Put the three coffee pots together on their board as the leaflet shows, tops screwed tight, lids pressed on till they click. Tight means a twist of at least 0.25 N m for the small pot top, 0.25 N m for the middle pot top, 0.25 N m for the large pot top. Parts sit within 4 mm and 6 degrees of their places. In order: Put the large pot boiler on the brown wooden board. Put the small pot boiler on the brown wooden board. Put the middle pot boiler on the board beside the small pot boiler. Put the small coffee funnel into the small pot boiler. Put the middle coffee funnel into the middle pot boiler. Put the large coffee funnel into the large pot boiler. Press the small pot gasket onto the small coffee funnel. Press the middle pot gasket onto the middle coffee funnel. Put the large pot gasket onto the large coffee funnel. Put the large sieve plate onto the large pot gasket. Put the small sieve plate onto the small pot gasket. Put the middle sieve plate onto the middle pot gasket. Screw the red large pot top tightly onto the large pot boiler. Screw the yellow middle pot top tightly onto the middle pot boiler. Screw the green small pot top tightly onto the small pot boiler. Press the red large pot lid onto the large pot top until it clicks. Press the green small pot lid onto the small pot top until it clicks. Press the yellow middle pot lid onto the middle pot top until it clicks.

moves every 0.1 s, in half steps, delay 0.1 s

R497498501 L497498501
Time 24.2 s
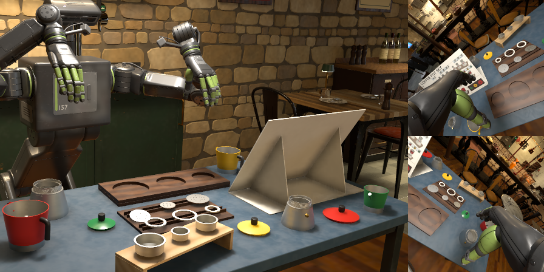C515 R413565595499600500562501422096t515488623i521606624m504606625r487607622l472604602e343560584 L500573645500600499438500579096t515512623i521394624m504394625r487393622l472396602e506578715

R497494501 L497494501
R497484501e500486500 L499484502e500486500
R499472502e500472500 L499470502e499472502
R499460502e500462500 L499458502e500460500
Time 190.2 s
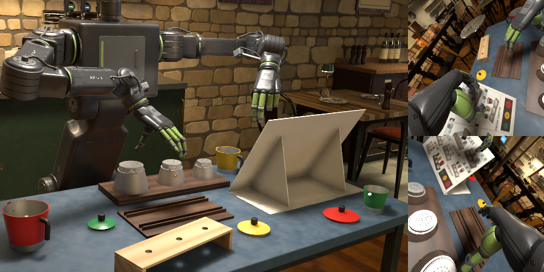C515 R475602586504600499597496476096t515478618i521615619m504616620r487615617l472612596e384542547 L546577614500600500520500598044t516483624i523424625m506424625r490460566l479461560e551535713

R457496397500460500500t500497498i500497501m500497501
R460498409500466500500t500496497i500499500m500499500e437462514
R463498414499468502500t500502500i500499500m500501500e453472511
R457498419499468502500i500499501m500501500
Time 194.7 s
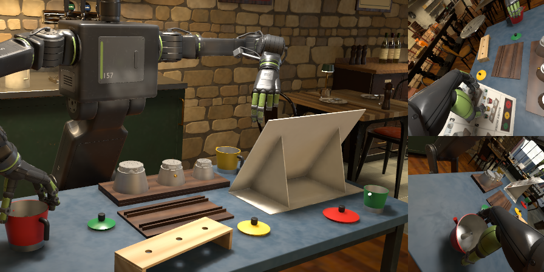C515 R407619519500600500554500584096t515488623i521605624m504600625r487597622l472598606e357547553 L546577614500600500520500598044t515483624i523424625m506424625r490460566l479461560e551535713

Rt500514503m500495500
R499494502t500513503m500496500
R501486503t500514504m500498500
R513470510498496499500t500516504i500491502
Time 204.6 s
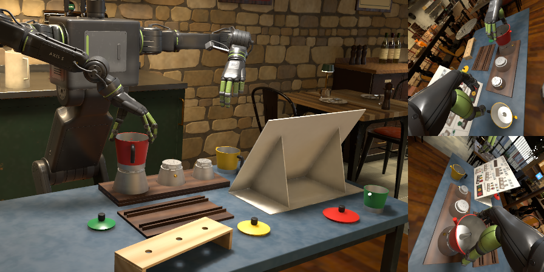C515 R456596604501600496599500516096t514487623i521602625m504597626r487595621l473594608e361521596 L525577662500600500520500598044t516483624i523424625m506424625r490460566l479461560e529535760

R498506499500558500500
R500504500500562500500
R500504500498564499500
R501504498498578499500
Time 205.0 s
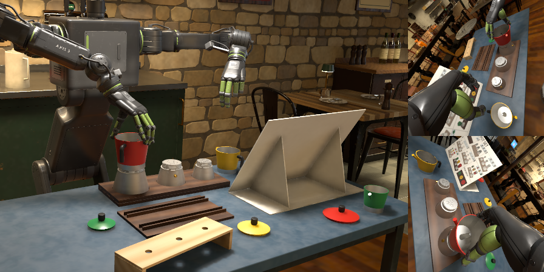C515 R455596604499600497594500467096t513487623i521602625m504597626r487595621l473594608e364521596 L525577662500600500520500598044t516483624i523424625m506424625r490460566l479461560e529535760

R499504497501596498500t504538505i499483503e566512500
R499504497501606498500
R499504497498608499500e600504513
R498504499497606501500
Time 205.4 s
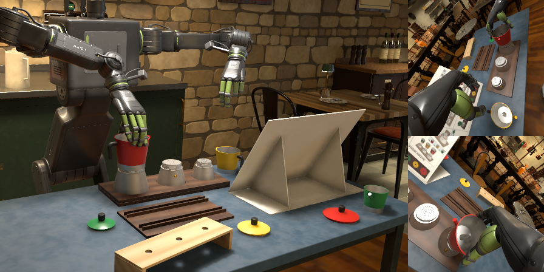C515 R455596604498600499559500419096t513487623i521602625m504597626r487595621l473594608e375522596 L525577662500600500520500598044t516483624i523424625m506424625r490460566l479461560e529535760

R498504499497602501500
R498504499500580500500
R496504500500554500500e542512512
R496506500497530501500t506538505i499483503
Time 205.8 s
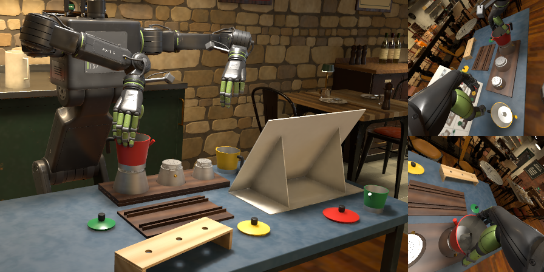C515 R455596604497600500491500400096t513488623i521602625m504597626r487595621l473594608e392525600 L525577662500600500520500598044t516483624i523424625m506424625r490460566l479461560e529535760

hold
R498504499500502500500
hold
hold
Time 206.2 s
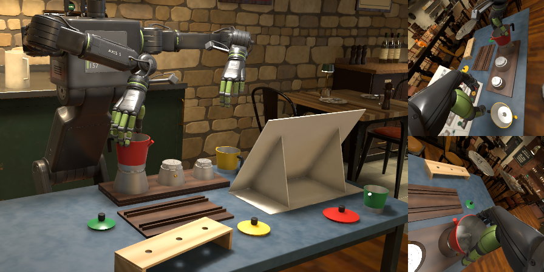C515 R455596604496600500479499402096t514487623i521602625m504597626r487595621l473594608e395525601 L525577662500600500520500598044t516483624i523424625m506424625r490460566l479461560e529534760

R498502499t505532505i499486502m500493500
R498500499500498500500t502513504i499495502m500497500l500501500
R498490499500494500500t500499500i500501500m500501500r500501500
R498478499498486499500t499497499i500503499m501503500r500503500l500502499
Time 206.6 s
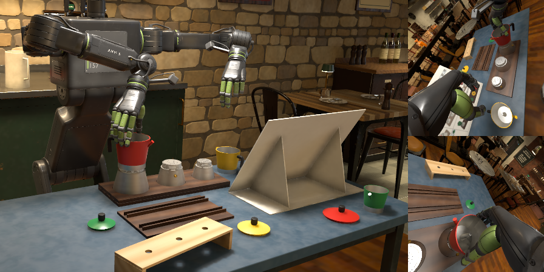C515 R455596604496600501480500402096t515487623i520602625m503597626r487595621l473594607e395525600 L525577662500600500520500598044t516483624i523424625m506424625r490460566l479461560e529534760

R498466499498460499500t499494497i500505498m501505500r500505500l500504498
R495466502500430500500t500491495i500511495m501514496r500517496l500511494e440470487
R494476504501408498500t500494496i501510495m500514495r500517496l499516491e415478482
R495488502501396498500t500498498m500510496e401492483
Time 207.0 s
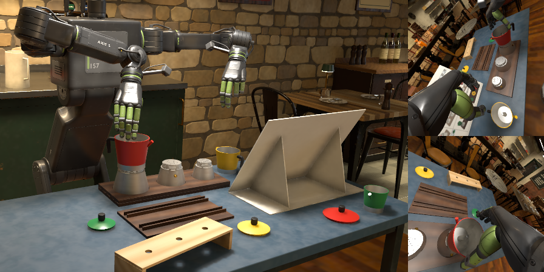C515 R455590604497600499519499402096t514480619i520606624m504607624r487606620l473601604e387520599 L525577662500600500520500598044t516483624i523424625m506424625r490460566l479461560e529534761

R496496500500390500500t502501500i501506496e396506485
R495500502502390501500i500505497
R497500503503404499500t500501501i500505497e427502499
R497502501503420499500t501500500
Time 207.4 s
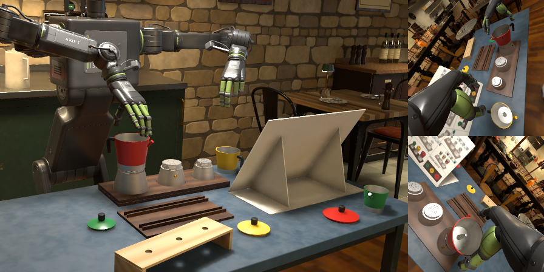C515 R455590604498600498584501446096t516480619i521610623m504614621r487614618l472611597e366521596 L525577662500600500520500598044t516483624i523424625m506424625r490460566l479461560e529534761

R497500501503428499500i500504497e471494504
R497500501503434499500t499500500i500504497
R500498500501438498500t499500500i500504497
R498498499501438498500e497542492
